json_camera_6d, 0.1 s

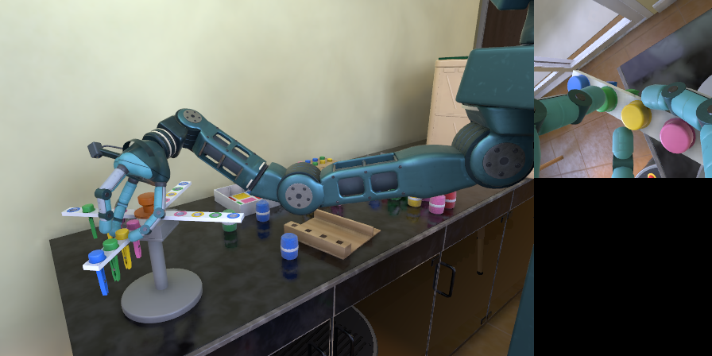R -252 86 585, -26 93 -27, 38 36 85, 35, tips 0 -25 152, 23 13 152, -23 13 152. Base. Camera 475, -4 -95 -32
{"arm": {"position": [-0.252, 0.086, 0.585], "rotation": [-0.884, -0.121, 0.451, 0.385, 0.359, 0.850], "gripper": 0.035, "thumb": [0.000, -0.025, 0.152], "index": [0.023, 0.013, 0.152], "middle": [-0.023, 0.013, 0.152]}, "base": [0.000, 0.000, 0.000]}

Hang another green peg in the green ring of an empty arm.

{"arm": {"position": [-0.252, 0.072, 0.581], "rotation": [-0.884, -0.122, 0.451, 0.384, 0.360, 0.850], "gripper": 0.036, "thumb": [0.000, -0.025, 0.152], "index": [0.024, 0.014, 0.153], "middle": [-0.024, 0.014, 0.152]}, "base": [0.000, 0.000, 0.000]}
